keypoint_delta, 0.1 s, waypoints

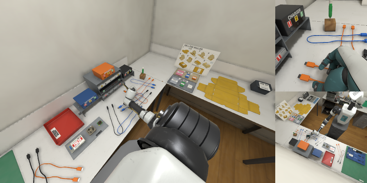R -94 688 627, -49 78 38, 61 0 79, 17, tips 15 25 124, 15 69 125, 6 44 74, -10 40 66, -22 39 60. Base. Head -50 48. Camera 748, 0 75 67, 100 0 0

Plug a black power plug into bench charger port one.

R498508501501500504495500497t500500500i500500500m500500499r500500499l500500500 B500500500 E501500
